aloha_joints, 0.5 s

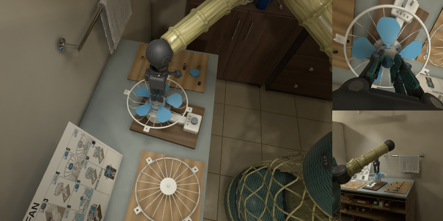R joints 121 36 52 94 -65 -71 -132, 804 -194 188, 0 1 -100, 3 100 1, 27. Torso joints 608. Base. Camera 721 311 939, 5 -50 -86, -99 -16 4
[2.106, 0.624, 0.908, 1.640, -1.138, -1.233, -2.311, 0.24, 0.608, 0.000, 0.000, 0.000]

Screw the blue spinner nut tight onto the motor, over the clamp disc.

[2.180, 0.568, 0.784, 1.641, -1.053, -1.154, -1.414, 0.00, 0.609, 0.000, 0.000, 0.000]
